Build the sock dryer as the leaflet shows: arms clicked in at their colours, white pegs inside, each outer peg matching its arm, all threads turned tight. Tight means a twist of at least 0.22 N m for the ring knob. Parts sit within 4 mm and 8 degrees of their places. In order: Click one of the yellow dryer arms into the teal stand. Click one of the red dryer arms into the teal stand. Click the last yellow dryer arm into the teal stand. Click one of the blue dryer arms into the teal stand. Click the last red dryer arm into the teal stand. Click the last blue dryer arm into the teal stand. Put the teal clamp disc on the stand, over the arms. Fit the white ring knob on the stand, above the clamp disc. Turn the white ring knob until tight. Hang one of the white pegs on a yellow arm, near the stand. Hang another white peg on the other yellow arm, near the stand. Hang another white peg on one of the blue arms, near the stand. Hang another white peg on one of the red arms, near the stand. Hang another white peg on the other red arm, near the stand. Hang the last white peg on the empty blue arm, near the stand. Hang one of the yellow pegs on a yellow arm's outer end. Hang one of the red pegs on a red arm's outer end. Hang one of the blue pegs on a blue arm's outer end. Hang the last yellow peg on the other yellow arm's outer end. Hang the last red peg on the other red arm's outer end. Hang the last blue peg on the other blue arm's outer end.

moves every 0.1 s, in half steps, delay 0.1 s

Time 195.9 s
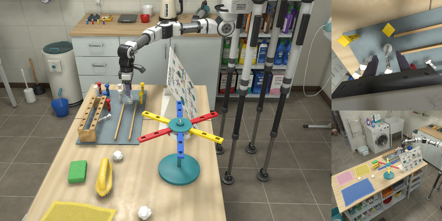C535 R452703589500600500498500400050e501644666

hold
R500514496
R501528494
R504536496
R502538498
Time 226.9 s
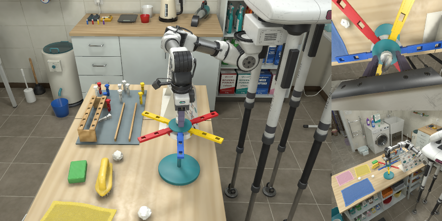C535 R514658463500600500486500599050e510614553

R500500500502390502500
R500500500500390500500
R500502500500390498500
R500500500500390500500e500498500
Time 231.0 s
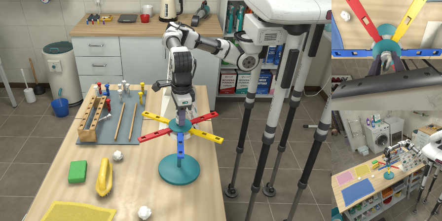C535 R514659463500600500491500600031e512610553

R500500500498612500500e496506502
R500500500498612500500
R500500500498600500500
R500500500498578500500
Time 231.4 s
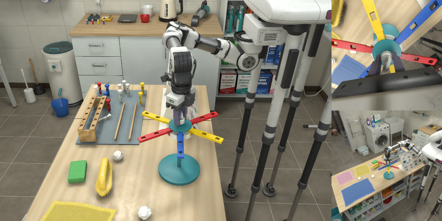C535 R514659463500600500560499580031e512608553

R500500500500552502500
R500498502500524502500
hold
hold
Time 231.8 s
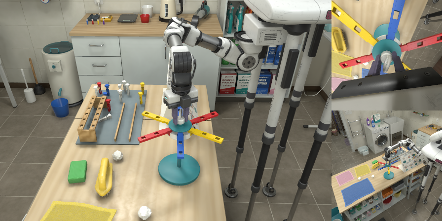C535 R514659463501600500592499540031e514605553

R500498500500498500519
hold
hold
hold
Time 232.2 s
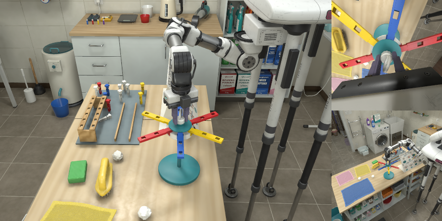C535 R514659463501600500591499541031e514605553

hold
hold
R500502500500496500500
R500502500500476500500
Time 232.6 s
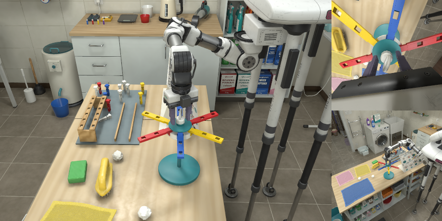C535 R514659463501600500591499541050e514605553

R500500500500450500500
R500500500500422500500
R500500500500402500500e488530497
R500500500500394500500
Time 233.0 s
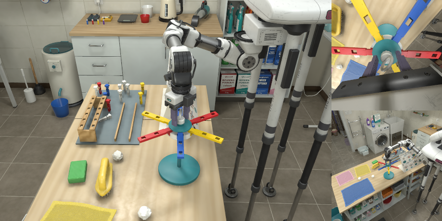C535 R514659463501600500564500576050e512607553

R500500500500392500500
R500500500500392502500
R500500500500390500500
R500500500500390500500
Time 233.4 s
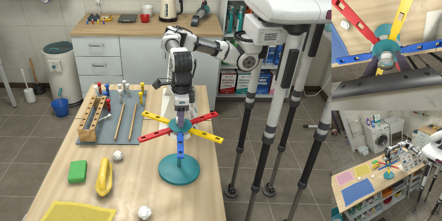C535 R514659463500600500489500599050e510613553

R500502500500392500500
R500500500500392502500e493526493
R500500500502392500500
R500500500502392500500e502496498
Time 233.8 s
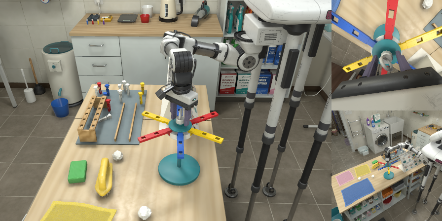C535 R514659463500600500420500560050e509619552

R500500500500392500500
R500500500500392500500
R500500500500392500500e500498502
R500500500500390500500e502486504
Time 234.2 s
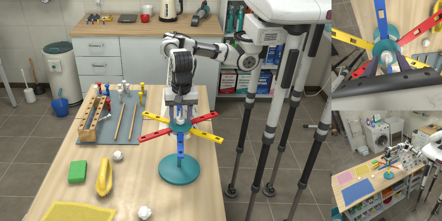C535 R514659463500600500402500483050e508620551

R500500500500390500500
R500500500502392500500
R500500500502392500500e502496500
R500500500500392500500
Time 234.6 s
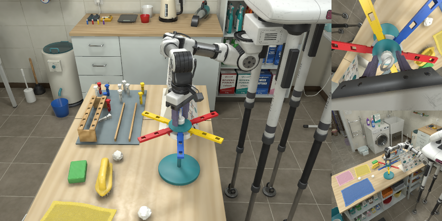C535 R514659463500600500446500416050e508620551

R500500500500392500500
R500500500500392500500e498506498
R500500500502392500500e504484502
R500500500502392500500
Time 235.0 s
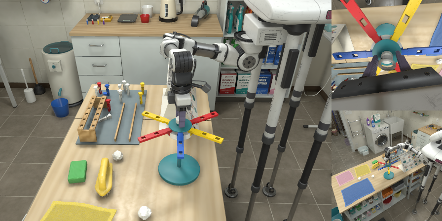C535 R514659463500600500524500403050e508620552

R500500500500390500500
R500500500500390500500
R500500500500396500500
R500500500500412500500
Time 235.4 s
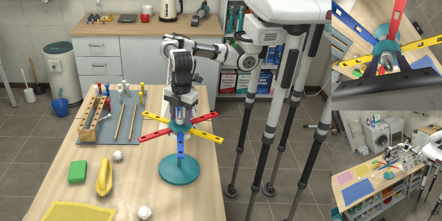C535 R514659463500600500587500451050e508621551

R500502500502434500500
R500500500502464500500
R500500500500488500500
hold
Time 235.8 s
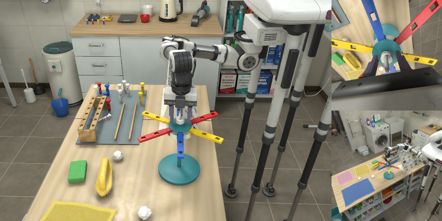C535 R514659463500600500599500489050e508623550

hold
R498500500500502500460
R500500500500500500460
R500500500500500500460
hold
